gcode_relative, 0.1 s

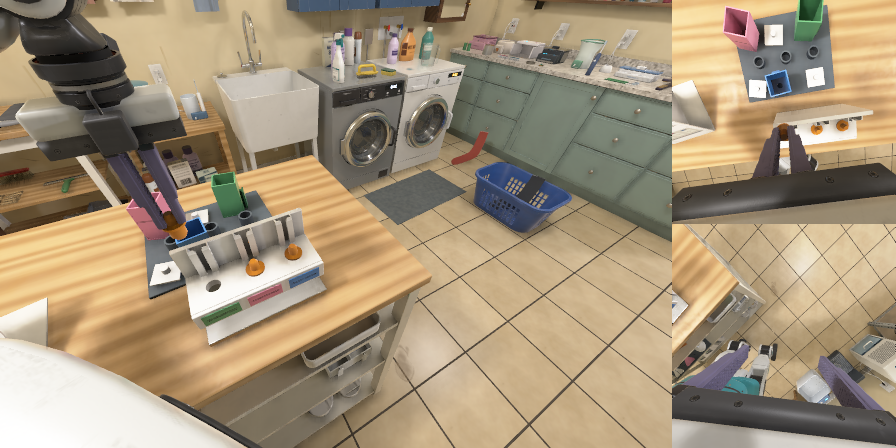R 359 -256 324, 0 0 -100, 0 -100 0, 128. L 316 370 217, 0 1 -100, 79 -62 -1, 14. Head 23 43. Camera 146 32 469, 67 28 -68, 39 -92 0

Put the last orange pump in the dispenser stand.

T2 G91 G1 X-4.6 Y-11.1 Z-7.1 A0.0 B0.0 C0.0 S7.4
